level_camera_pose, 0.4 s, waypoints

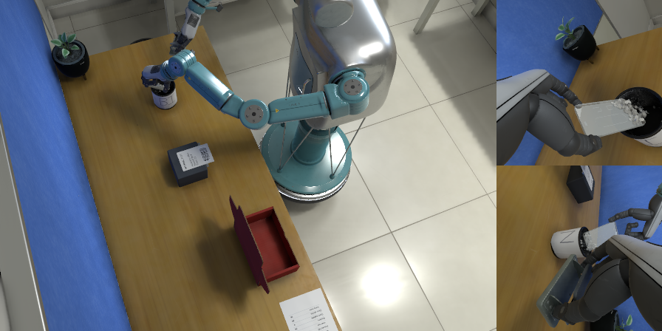R -170 1456 1194, -49 87 7, -14 0 -99, 43, tips 17 8 125, 13 87 125, 7 45 62. L -240 1427 964, -5 100 -3, 97 4 -26, 34, tips 16 -13 124, 16 -80 125, 6 -45 63. Base. Camera 1600, 5 90 42, 100 -6 0
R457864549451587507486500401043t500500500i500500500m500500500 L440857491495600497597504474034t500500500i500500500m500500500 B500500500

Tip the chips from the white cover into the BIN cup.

R458864548451587507486500401024t503555480i509443479 L441854498471593477582512444019t502473494i502527494 B500501500
